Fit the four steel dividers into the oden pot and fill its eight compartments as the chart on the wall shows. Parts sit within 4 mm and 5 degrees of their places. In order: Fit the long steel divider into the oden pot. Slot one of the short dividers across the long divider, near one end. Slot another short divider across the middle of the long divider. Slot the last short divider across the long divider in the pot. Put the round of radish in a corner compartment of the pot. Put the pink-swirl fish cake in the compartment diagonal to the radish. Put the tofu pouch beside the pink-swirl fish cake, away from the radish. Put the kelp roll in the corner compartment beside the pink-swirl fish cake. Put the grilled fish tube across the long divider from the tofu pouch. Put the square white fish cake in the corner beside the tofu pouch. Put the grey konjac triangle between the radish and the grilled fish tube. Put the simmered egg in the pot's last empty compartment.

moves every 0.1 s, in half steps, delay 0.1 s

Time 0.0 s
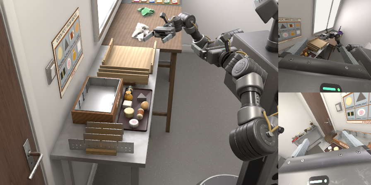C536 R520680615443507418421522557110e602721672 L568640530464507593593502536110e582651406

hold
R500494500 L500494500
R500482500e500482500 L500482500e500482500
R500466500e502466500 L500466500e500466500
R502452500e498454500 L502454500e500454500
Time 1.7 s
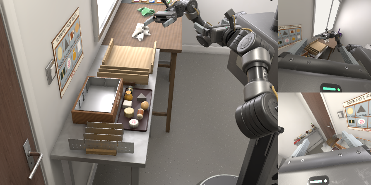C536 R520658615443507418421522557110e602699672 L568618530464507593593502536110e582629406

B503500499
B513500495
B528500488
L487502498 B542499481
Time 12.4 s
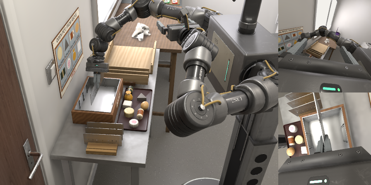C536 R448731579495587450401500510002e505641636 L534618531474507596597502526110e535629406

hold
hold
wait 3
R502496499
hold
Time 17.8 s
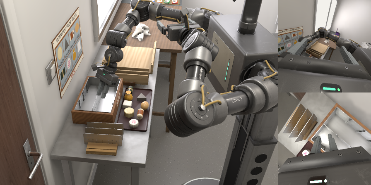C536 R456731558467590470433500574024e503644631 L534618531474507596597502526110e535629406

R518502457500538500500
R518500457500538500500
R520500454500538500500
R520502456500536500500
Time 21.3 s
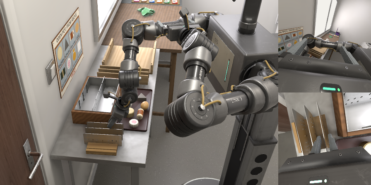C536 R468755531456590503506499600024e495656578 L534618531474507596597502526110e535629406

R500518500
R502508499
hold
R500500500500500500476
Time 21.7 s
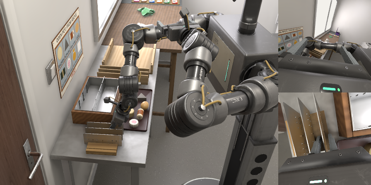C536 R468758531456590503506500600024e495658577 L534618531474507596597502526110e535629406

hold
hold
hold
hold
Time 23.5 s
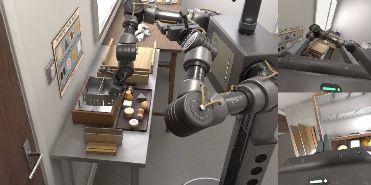C536 R464730558459591503507500600002e496635608 L534618532474507596597502526110e535629406

R484494605
R484502605499502498500
R484504607501502496500e537500593
R484504607501502496500e538502585
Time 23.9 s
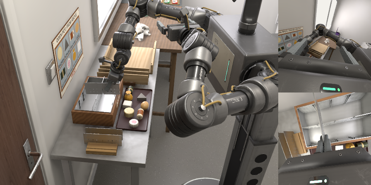C536 R460730581462593503509500600002e502635629 L534618531474507596597502526110e535629406

R483504603499502498500e541504580
R487504594499502498500e536504564
R488502579499502498500
R492500557
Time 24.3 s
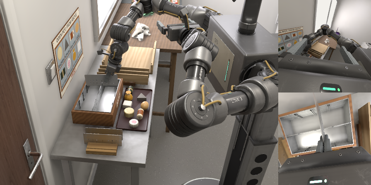C536 R457731601464593503510500600002e511636644 L534618532474507596597502526110e535629406

R494500535
R497500518
R498498507502502499500
R500498500
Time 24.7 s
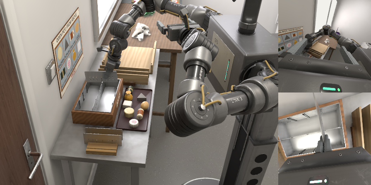C536 R456732606465594504510500599002e513637647 L534618532474507596597502526110e535629406

R499498498500500500500
hold
hold
hold
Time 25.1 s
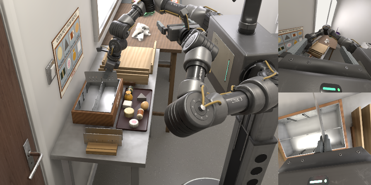C536 R456732606465594504510500599002e513637646 L534618531474507596597502526110e535629406

hold
hold
R502508499
R502520501
R502526501
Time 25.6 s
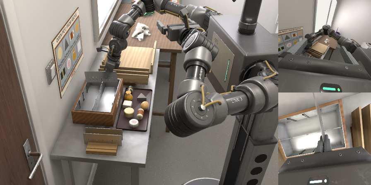C536 R456734606465594504510500599002e512638646 L534618531474507596597502526110e535629406

R500524500
R496518499
R494512500
R498514501500500506500
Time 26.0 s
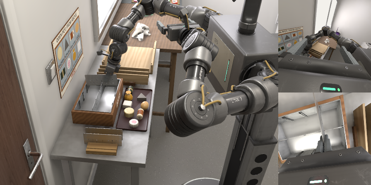C536 R456738606465594504510500599002e512641646 L534618532474507596597502526110e535629406

R502518499501500510500
R504522499502500514500
R506526500502500514500
R504534501e507538510
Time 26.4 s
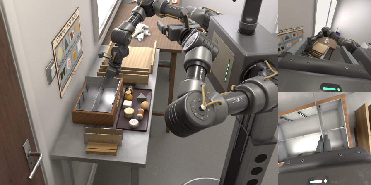C536 R456742606458591505510500599002e512645647 L534618532474507596597502526110e535629406

R504540499
R502538499
R500528500
R500518500
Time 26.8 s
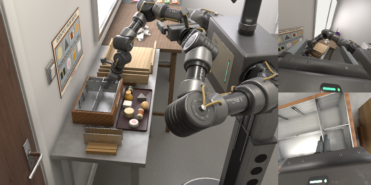C536 R457751606456590505510500599002e512652647 L534618531474507596597502526110e536629406

R502508499
R502502499
hold
hold
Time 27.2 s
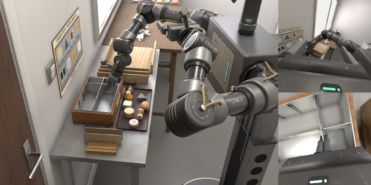C536 R457752606456590505510500599002e512652647 L534618531474507596597502526110e536629406

hold
R500502500500500500512
hold
hold
hold
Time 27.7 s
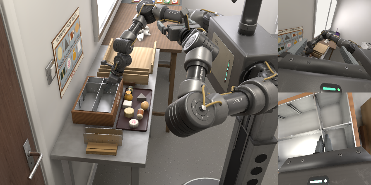C536 R457753606456590505510500599014e512653647 L534618531474507596597502526110e536629406

hold
hold
hold
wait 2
R500484500
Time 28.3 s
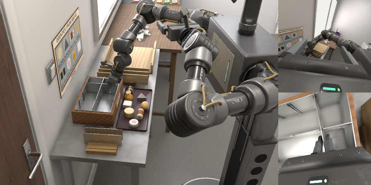C536 R457753606456590505510500599014e512653647 L534618531474507596597502526110e536629406

R500466500
R500438500
R503418495500500500503
R505414469
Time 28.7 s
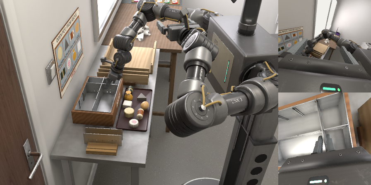C536 R457743606456590505510500599014e514646649 L534618532474507596597502526110e536629406

R509432439500498500505e474454464
R509458414
R510484401500498500503
R513500398
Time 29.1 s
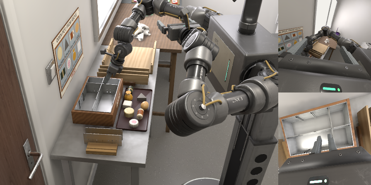C536 R458731592455589504509500600024e507640638 L534618532474507596597502526110e535629406

R513500398
R515500397e457494398
R515500397500498500500
R514502395
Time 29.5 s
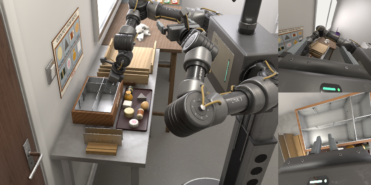C536 R461731570455589504509500600024e498639618 L534618532474507596597502526110e535629406

R514504395
R512502396499498498500
R513500398
R513500398500498500500e493502395
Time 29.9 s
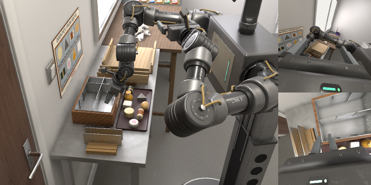C536 R464731548456590503507500600024e494641597 L534618531474507596597502526110e535629406

R514502400e500500398
R513502411e507488406
R511502428e511484417
R506498450
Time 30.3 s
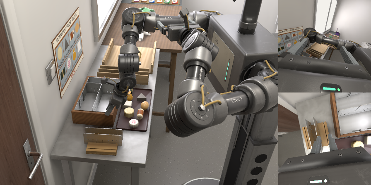C536 R467732528456590503507500600024e495639576 L534618531474507596597502526110e535629406

R503498470500498500500
R502500485
R500500494
hold
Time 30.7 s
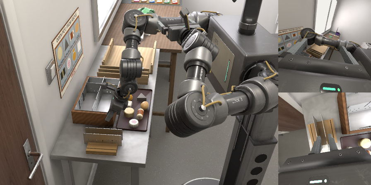C536 R467732522456590503506500600024e496639571 L534618531474507596597502526110e535629406

hold
hold
hold
hold
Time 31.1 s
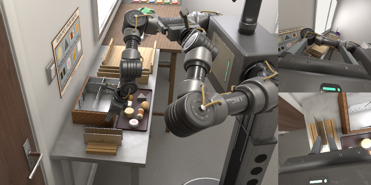C536 R467732521456590503506500600024e496639571 L534618531474507596597502526110e535629406

R500514500
R500534500
R500564500
R499586498
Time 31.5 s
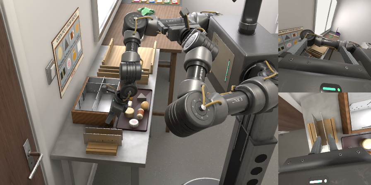C536 R467739521456590503506500600024e496644571 L534618531474507596597502526110e535629406

R502588499
R500576500
R501556502
R502536499
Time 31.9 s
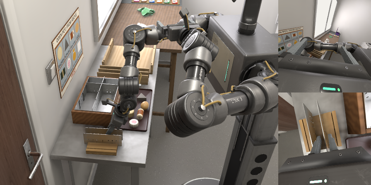C536 R467756521456590503506500600024e497657569 L534618531474507596597502526110e535629406

R502518499
R500508500
hold
hold
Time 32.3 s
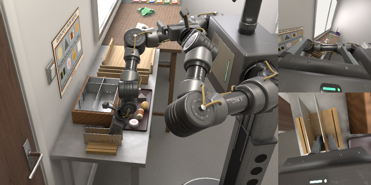C536 R467758521456590503506500600024e497659568 L534618531474507596597502526110e535629406

R500500500500500500476
hold
hold
hold
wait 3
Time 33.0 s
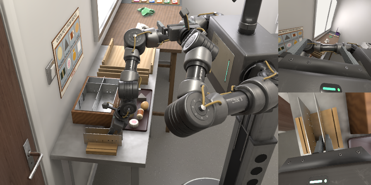C536 R467758521456590503506500600002e497659568 L534618531474507596597502526110e535629406

hold
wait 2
R502482499e498484501
R502462499e496468501
R498430501e494444506
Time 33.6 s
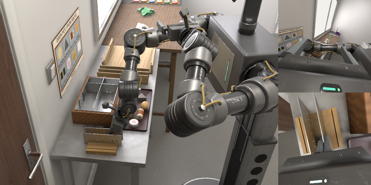C536 R467755521456590503506500600002e497656568 L534618531474507596597502526110e535629406

R500410506
R495408531499500498500
R489424562499502498500
R482442585499502496500
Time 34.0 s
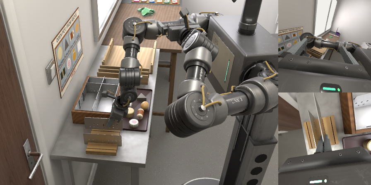C536 R467739525457590502506500600002e495642577 L534618531474507596597502526110e535629406

R478456601501502496500
R478470607501502496500
R480480606501502496500e507478605
R480490606501502496500e511486599
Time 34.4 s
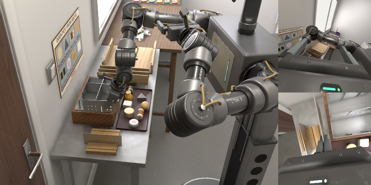C536 R462731546459591503507500600002e495636599 L534618532474507596597502526110e535629406

R479500604499502496500e516490595
R480506606499502496500e520502594
R479504609501502496500e526502594
R481504598501502496500e526504580
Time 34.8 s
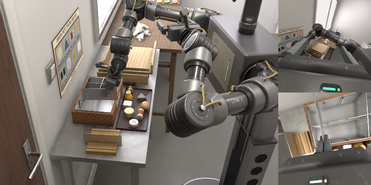C536 R458731569463593503509500600002e499635620 L534618531474507596597502526110e535629406

R484504584499502498500e524504564
R489502562500502500500
R493500538500502500500
R495498518
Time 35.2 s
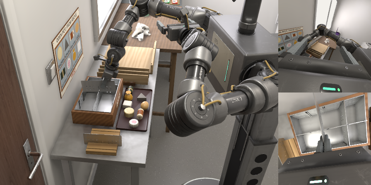C536 R455732586465593503510500600002e503636631 L534618532474507596597502526110e535629406

R498498509
hold
hold
hold
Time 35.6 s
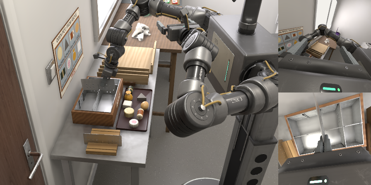C536 R454732587465594504510500599002e504636632 L534618531474507596597502526110e535629406

hold
hold
R500510500
R502520499
R502524499
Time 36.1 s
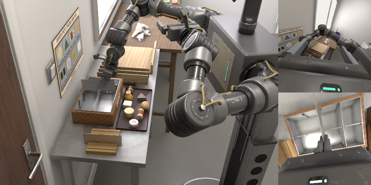C536 R454734587465594504510500599002e503638631 L534618531474507596597502526110e535629406

R500522500500500500500
R496518501
R494514502
R496514501502500506500
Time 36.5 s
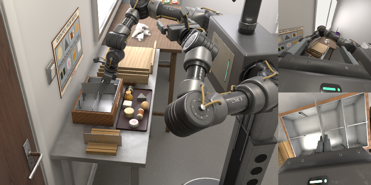C536 R454738587465594504510500599002e503640631 L534618531474507596597502526110e535629406

R502518499501500510500
R504520499500500515500
R504526501502500512500
R504536501500500508500
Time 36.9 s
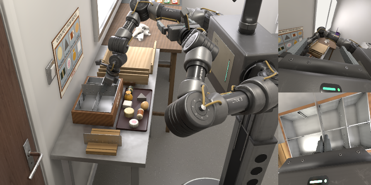C536 R454743587457590505510500599002e503645631 L534618532474507596597502526110e535629406

R504540499
R502536499
R500528500e497512489
R500518500e498508492
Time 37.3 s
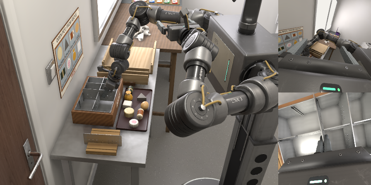C536 R454751587456590504510500599002e502650630 L534618531474507596597502526110e535629406

R502510499
hold
hold
hold
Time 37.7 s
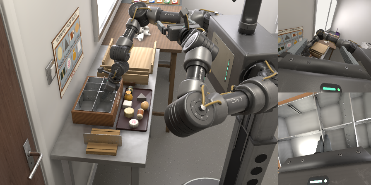C536 R455752587456590504510500599002e502650630 L534618531474507596597502526110e535629406

R500500500500500500512
hold
hold
hold
hold
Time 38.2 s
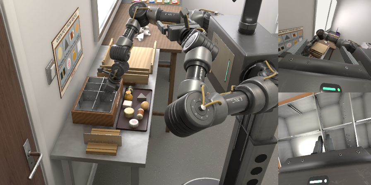C536 R454752587456590504510500599014e502651630 L534618531474507596597502526110e535629406

hold
R500486500
R500466500
R500438500
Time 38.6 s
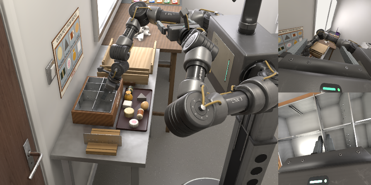C536 R454749587456590504510500599014e503648631 L534618531474507596597502526110e535629406

R503418495500500500503
R507416469
R511430438502498499507e484448455
R513458412e471468423
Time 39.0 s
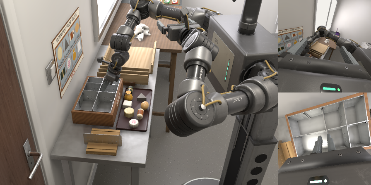C536 R456733581456590504510500600021e502638628 L534618532474507596597502526110e535629406

R515484397502498499500e468486407
R515500391e469500399
R516502393e475504397
R516500395498498501500e483502401
